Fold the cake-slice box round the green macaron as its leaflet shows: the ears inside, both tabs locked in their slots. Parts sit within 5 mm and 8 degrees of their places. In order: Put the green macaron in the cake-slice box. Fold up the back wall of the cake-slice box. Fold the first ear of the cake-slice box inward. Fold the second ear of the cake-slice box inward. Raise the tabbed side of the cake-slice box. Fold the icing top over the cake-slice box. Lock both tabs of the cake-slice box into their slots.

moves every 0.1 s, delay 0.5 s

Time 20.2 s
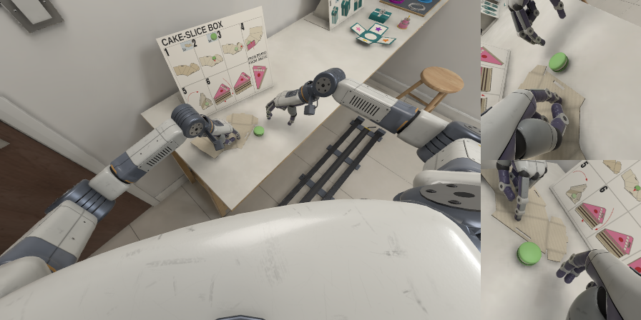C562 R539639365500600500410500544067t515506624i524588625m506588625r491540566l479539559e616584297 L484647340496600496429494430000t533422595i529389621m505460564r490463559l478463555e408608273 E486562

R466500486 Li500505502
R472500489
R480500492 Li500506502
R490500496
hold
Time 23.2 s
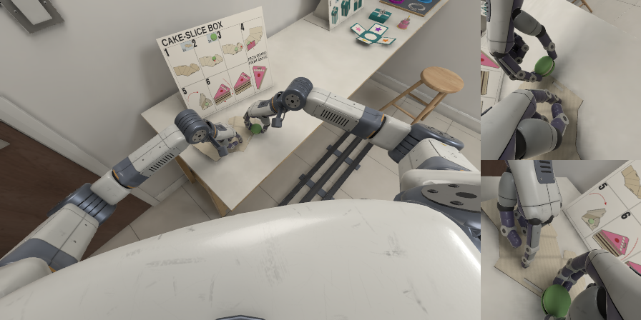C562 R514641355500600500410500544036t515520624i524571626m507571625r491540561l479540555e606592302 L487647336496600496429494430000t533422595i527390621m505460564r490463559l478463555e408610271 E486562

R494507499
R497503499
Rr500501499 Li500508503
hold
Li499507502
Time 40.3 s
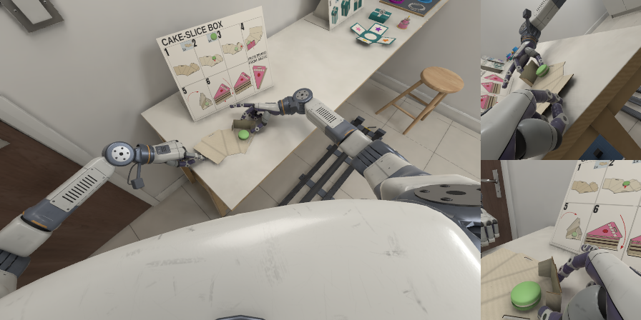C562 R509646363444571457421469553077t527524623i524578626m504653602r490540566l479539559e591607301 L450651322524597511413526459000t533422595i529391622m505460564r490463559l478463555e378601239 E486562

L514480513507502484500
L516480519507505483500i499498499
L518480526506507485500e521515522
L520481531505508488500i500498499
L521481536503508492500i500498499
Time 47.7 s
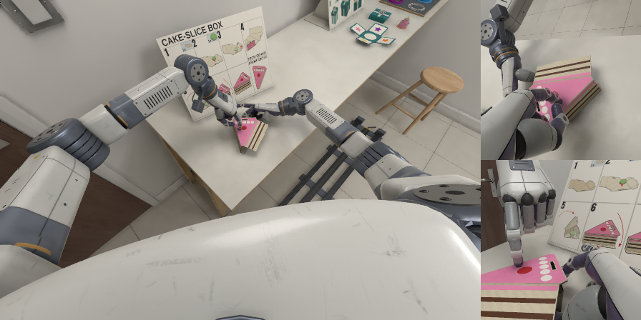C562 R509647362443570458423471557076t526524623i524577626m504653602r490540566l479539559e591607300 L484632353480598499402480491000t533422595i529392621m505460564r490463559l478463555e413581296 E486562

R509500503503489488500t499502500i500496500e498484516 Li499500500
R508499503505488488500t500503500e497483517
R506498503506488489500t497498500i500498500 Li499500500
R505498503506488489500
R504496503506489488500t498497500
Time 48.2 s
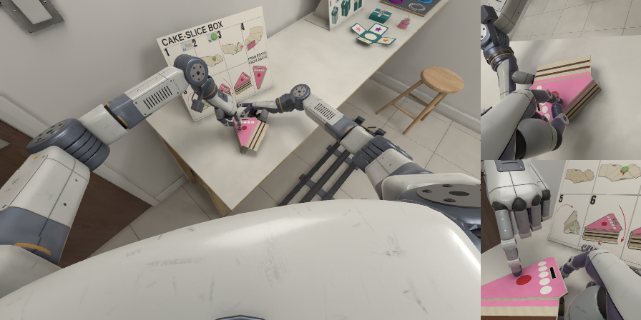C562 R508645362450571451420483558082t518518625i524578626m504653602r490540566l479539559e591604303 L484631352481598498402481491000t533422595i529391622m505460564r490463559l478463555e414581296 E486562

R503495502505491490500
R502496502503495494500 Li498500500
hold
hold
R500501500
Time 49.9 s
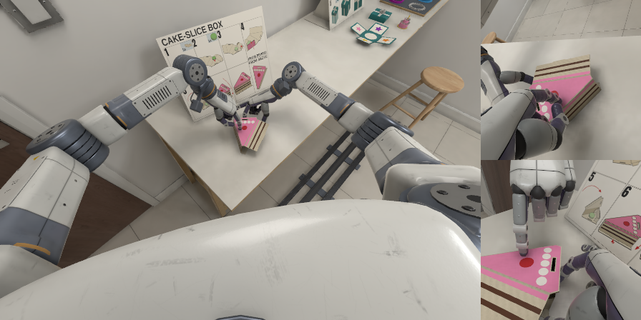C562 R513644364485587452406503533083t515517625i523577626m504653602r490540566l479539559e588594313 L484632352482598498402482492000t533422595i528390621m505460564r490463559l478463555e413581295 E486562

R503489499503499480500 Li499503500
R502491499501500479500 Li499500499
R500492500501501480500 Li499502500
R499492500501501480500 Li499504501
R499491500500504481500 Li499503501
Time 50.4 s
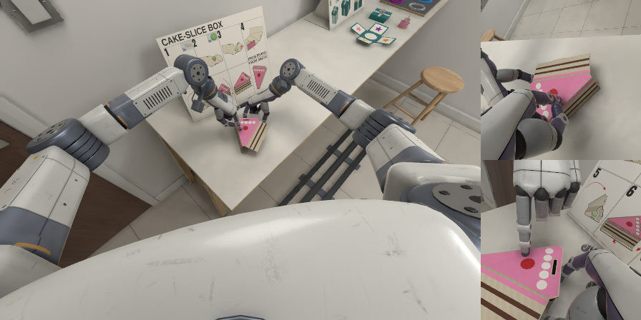C562 R514643364494589455405510531084t515517625i523578626m504653602r490540566l479539559e588592315 L484632352480598498402480491000t533422595i529387621m505460564r490463559l478463555e413581295 E486562

R498492500499506483500
R498494500498508487500 Li499503502
R498496499498509491500
R499497499499510493500 Li498504502
R499498499500509494500 Li498506502
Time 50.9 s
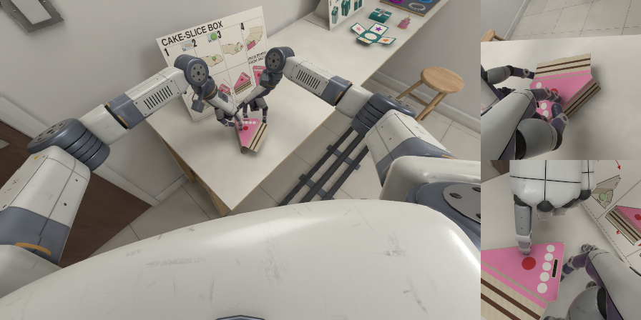C562 R516638363524587458414540532084t515517625i524579626m504653602r490540566l479539559e584585321 L484632352480598498402480491000t533422595i529387620m505460564r490463559l478463555e414581295 E486562

R499499499500506497500 Li498506502
Li498506502
Li498506502
hold
hold
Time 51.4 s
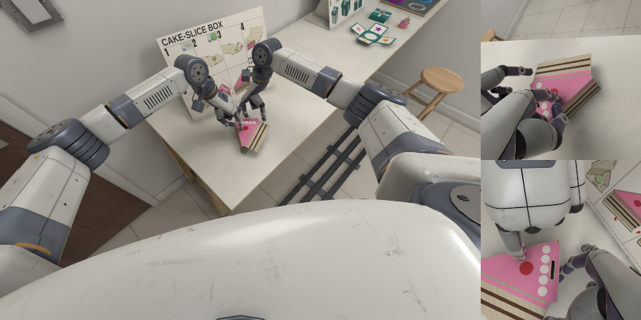C562 R516635363536580452430557542084t515517625i524578626m504653602r490540566l479539559e579582324 L484632352481598498402480491000t533422595i529388620m505460564r490463559l478463555e414581295 E486562

hold
Li499505502
R500500500
hold
Li499504502
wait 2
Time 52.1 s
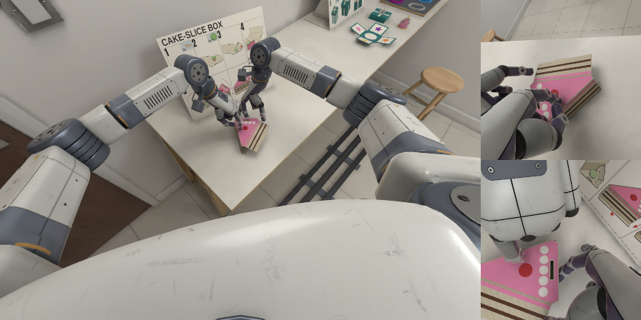C562 R516634362535579450433559546084t515517625i524578626m504653602r490540566l479539559e578581324 L484632352481598498402481491000t533422595i528391621m505460564r490463559l478463555e414581295 E486562

R503500498499507500500 Li499503501
R505500496500514500500
R505500495502518502500e520501492 Li499502501
R503501496504518505500e524502489 Li499503501
R502503496506516508500
R501504495508514510500
R500505495510513511500 Li499502500
R500506495510512512500
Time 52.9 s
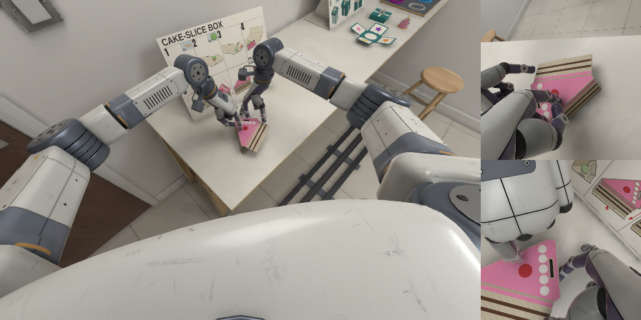C562 R517634361529579446439559553084t515517625i524579626m504653602r490540566l479539559e581582323 L484632352481598498402481491000t533422595i529390622m505460564r490463559l478463555e414581295 E486562

R500507496507508513500
R500508498504504515500
R499510499502503516500 Li499503501
R498511499500504517500
R497510498499506516500t501502500
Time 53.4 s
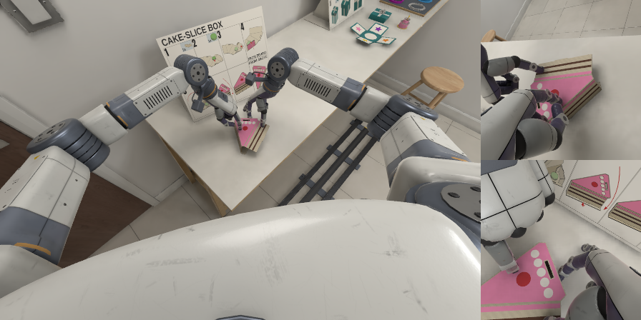C562 R516636359503588453448542575084t515517625i524578626m504653602r490540566l479539559e593584317 L484632352481598498402481491000t533422595i529390621m505460564r490463559l478463555e413581295 E486562

R496510498499509515500
R494509497501511514500
R493509497502511513500 L498503500
R493507498502508508500 Li499503501
R493505500
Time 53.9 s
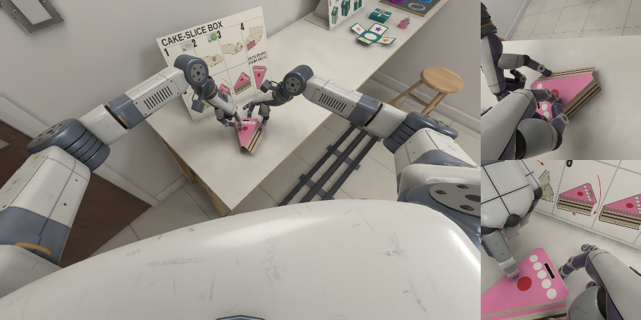C562 R515639359477588458447524581086t515515625i524578626m504653602r490540566l479539559e603588308 L484632352481598498402481491000t533422595i529391621m505460564r490463559l478463555e413581296 E486562

R494502500 Li499503501
R496502501 Li500501501
hold
Li500502501
Li500500501
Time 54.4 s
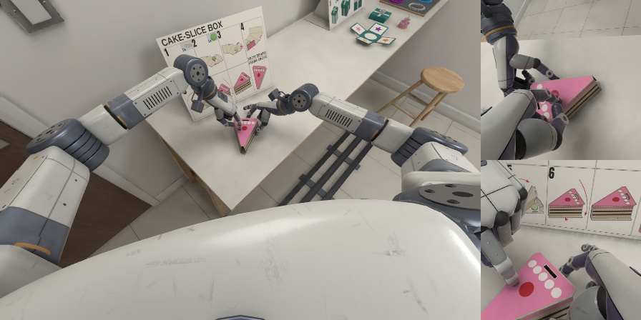C562 R512642358455582465456514589086t515515625i524578626m504653602r490540566l479539559e608592300 L484632352481598498402480491000t533422595i528392621m505460564r490463559l478463555e413581295 E486562

R498500500
R497499500500501500500 Li500499500
R497498499499502500500 L499503500i499502500
R497498499498502500500
R497498498499502500500 L499502500i500499499
R496498497499503500500 Li500498499
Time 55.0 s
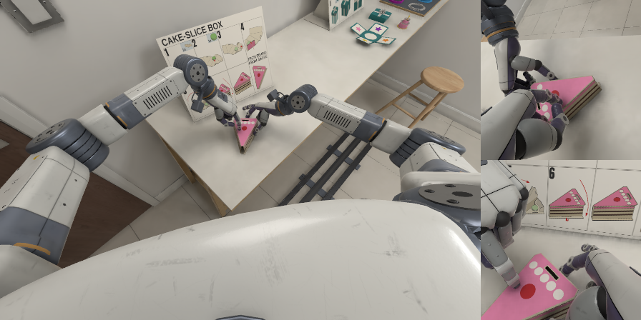C562 R511642358454582465457514589086t514515625i524578626m504653602r490540566l479539559e607593300 L484631352481598498402481491000t533422595i528392622m505460564r490463559l478463555e413581295 E486562

R496499496500503500500 Li500496499
R497500497500502500500 Li500496499
R497500497500501500500
Li500495498
hold
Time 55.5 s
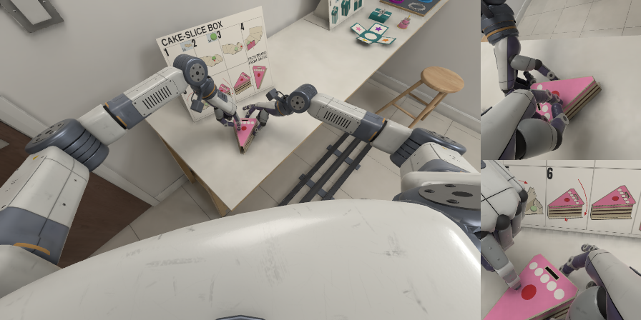C562 R511641357453581465459515590086t514515625i524579626m504653602r490540566l479539559e607593300 L483631352481598498402480491000t533422595i528393622m505460564r490463559l478463555e413581295 E486562

Li499494498
Li499494498
hold
Li499495498
R498500499499500500500 L501502501
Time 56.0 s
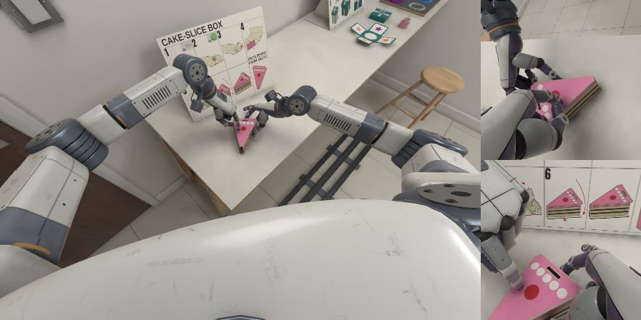C562 R510641356452582467463515592087t513515624i524581626m504653602r490540566l479539559e608593299 L483631352480598498402480491000t533422595i529393622m505460564r490463559l478463555e413581295 E486562

L501501501i500495497
R497500498499501500500
hold
R498500499499501500500
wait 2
Ri497493499
Ri496490499
Li500499500
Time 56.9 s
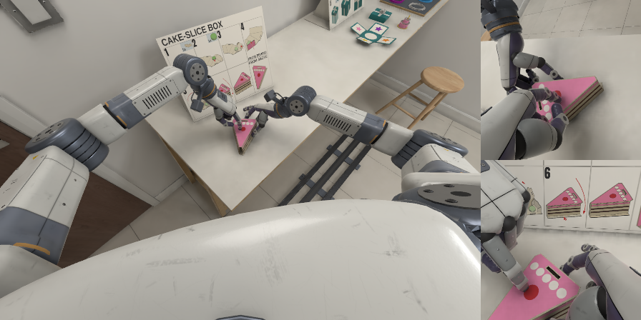C562 R510641355452581467464516592087t513515625i524580626m504653602r490540566l479539559e608593299 L483631352480598498402480491000t533422595i529387620m505460564r490463559l478463555e413581295 E486562

Rt503503500i498494499
R500500500t503504500i500497500
Li499500501
Rt502504500i500498500 Li499501501
Li499502501
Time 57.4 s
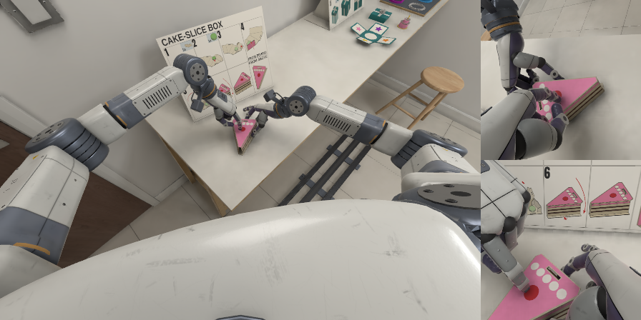C562 R510641355452581467464517592085t513515625i521576626m504653602r490540566l479539559e608593299 L483631352480598498403480491000t533422595i529387619m505460564r490463559l478463555e413581295 E486562

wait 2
Li499501501
Li499501501
Rt506516500
Rt507516500 Li499502500
Rt508515500
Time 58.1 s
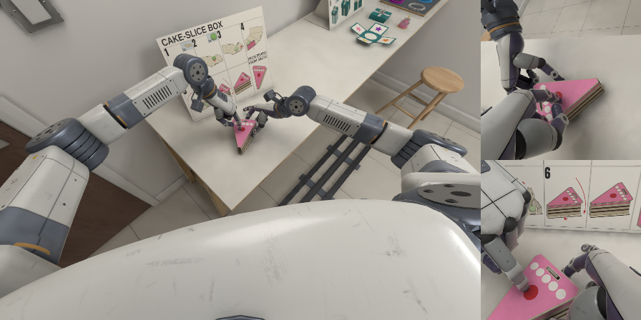C562 R509641355452581467464516592085t514515625i520576626m504653602r490540566l479539559e608593299 L483631352480598498402480491000t533422595i529389621m505460564r490463559l478463555e413581295 E486562

Rt509516499
Rt509516499 Li501499499
Rt509515498 Li502498499
hold
Li502496499
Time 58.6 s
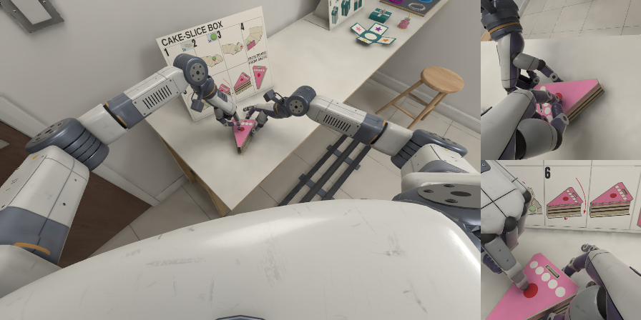C562 R510641355452581467464517592079t517521626i520578626m504653602r490540566l479539559e608593299 L483631352480598498402480491000t533422595i527391622m505460564r490463559l478463555e413581295 E486562

Li502496499
Li502496499
Li502496499
Li502496499
hold
Li502496498
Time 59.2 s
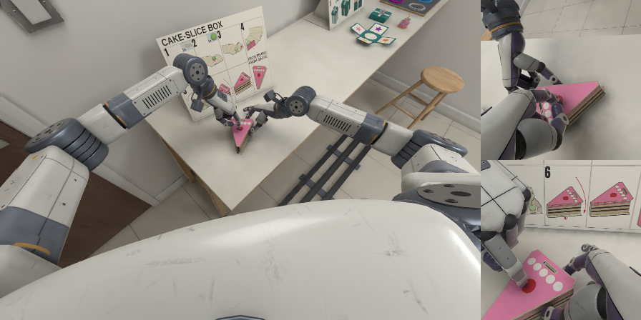C562 R510641355452581467464516592075t521526627i520579626m504653602r490540566l479539559e608593299 L483631352480598498403480491000t533422595i528393622m505460564r490463559l478463555e413581295 E486562

Li501496498
R499500501 L501503500
R499501501 Li501497499
R499503500 L501504500
R499504500 L501505500i500498499
R499504501
R498504501 L500505500
R498504501 L500505500
Li501499499
hold
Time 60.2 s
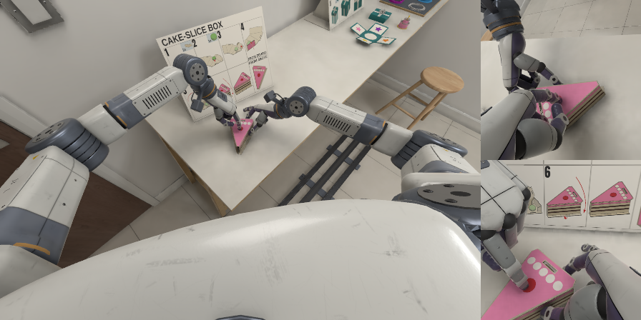C562 R510642355452581467464516592075t522527627i520579626m504653602r490540566l479539559e608593299 L483631352480598498402480491000t533422595i529389621m505460564r490463559l478463555e413581295 E486562

hold
L500504500
R498502500 Li500498500
R498503500 L500505500
L499506500i500499500
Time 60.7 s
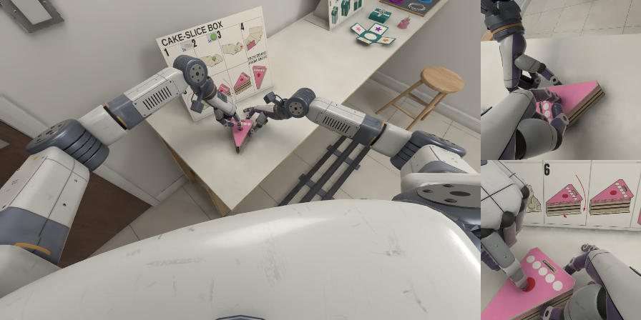C562 R510643355452581467464516592075t523526627i520579626m504653602r490540566l479539559e608594299 L483632352480598498402480491000t533422595i529389620m505460564r490463559l478463555e413581295 E486562

Li500500501
R498504501 L500507500
hold
L500507500
Li501501500
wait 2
R501502501t500500499i500497500 Li501500499
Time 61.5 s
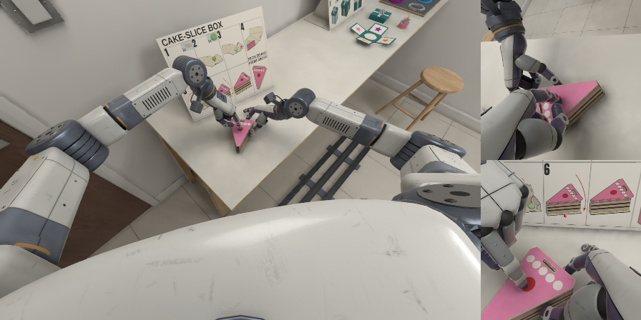C562 R510643356452581467464516592075t523526627i520579626m504653602r490540566l479539559e608594299 L483632352481598499402481491000t533422595i529389622m505460564r490463559l478463555e413582295 E486562

R503501503t499500500i500499500e503495501 Li501499499
R507500505t500498500i500502500 Li501500500
R511497507t500496500i500505500 L500505500
R514494508t499488499i500509500m501489510 L501500500i500502501
R515489508t495480498i502505499m501477517 L502494500
R513484505t494485498m502467519 L502488500i500503501
R511478502501500499500t494492499i503499500m501470513 L500483500
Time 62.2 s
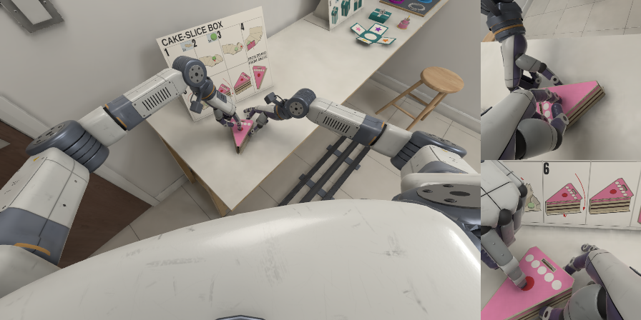C562 R510643356452581467464516592076t524525626i520579626m504653602r490540566l479539559e608593299 L483632352482598498402482491000t533422595i529389621m505460564r490463559l478463555e413582295 E486562

R511474499503499496500t496499499m501476506 L493479498i499500500
R511474497506497492500m500482503 L486477496
R510479496507495491500m500485501 L483479495i500499500
R508484497507495492500t499501500m500487501 L483483495
R507487497506495493500m500489500 L484486496
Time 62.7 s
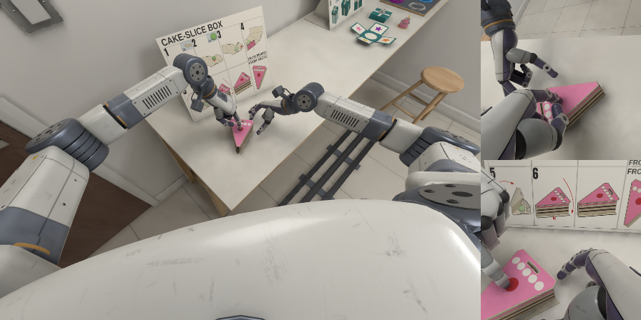C562 R516639358452581467464517592085t520508625i522586625m505631619r490540566l479539559e611589298 L483630352480598498403480491000t533422595i529390621m505460564r490463559l478463555e413580295 E486562

R507488496507495492500m500490500 L484487496
R509487495508494491500m500490500 L482487495
R510487494508493491500 L480486495
R508490496505495494500 L486490497
hold
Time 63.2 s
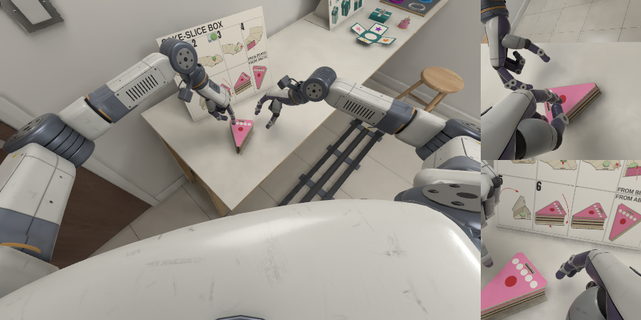C562 R522629358462588472461512591070t516507624i524585626m506599625r490540566l479539559e615583298 L478621350479598498403479491000t533422595i529390621m505460564r490463559l478463555e408576294 E486562

R501500500500499500500
R500501501
hold
hold
hold
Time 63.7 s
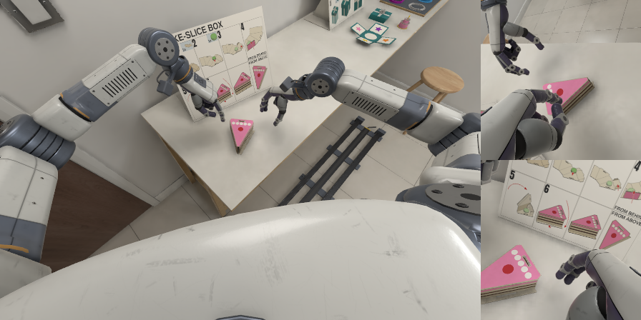C562 R527623356477595481454507589062t515508624i524585626m506586626r490540566l479539559e618578297 L469614348479598498403479491000t533422595i529390622m505460564r490463559l478463555e401574291 E486562

hold
L500499499
hold
hold
hold
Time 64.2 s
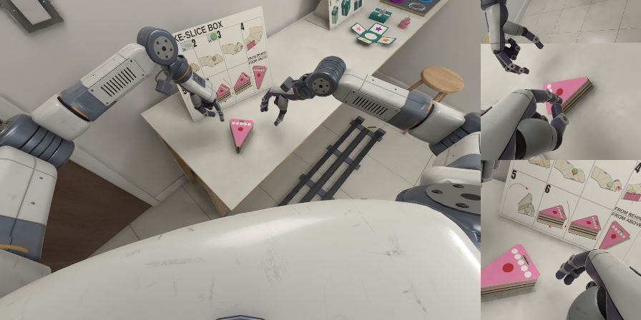C562 R527623356477595480453507588062t515508624i524585626m506586626r490540566l479539559e618578297 L469614348479598498403479491000t533422595i529390622m505460564r490463559l478463555e401574291 E486562

hold
hold
hold
hold
hold
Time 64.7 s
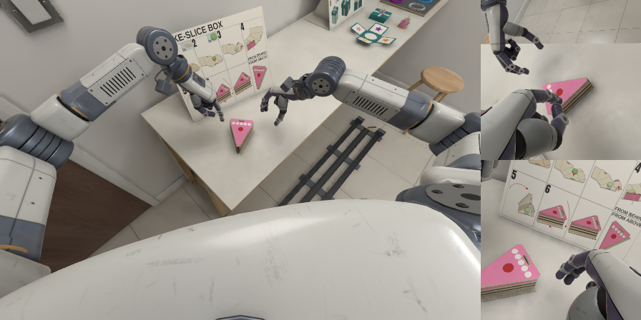C562 R527623356477595480454507588062t515508624i524585626m506586626r490540566l479539559e618578297 L469614348479598498403479491000t533422595i529390622m505460564r490463559l478463555e401574291 E486562

hold
hold
hold
hold
hold
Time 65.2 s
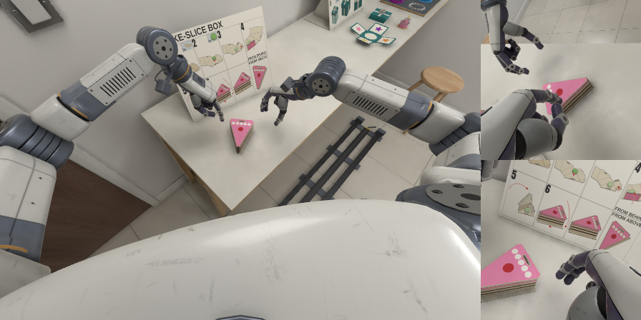C562 R527623356477595480454507588062t515508624i524585626m506586626r490540566l479539559e618578297 L469614348479598498403479491000t533422595i529390622m505460564r490463559l478463555e401574291 E486562

done
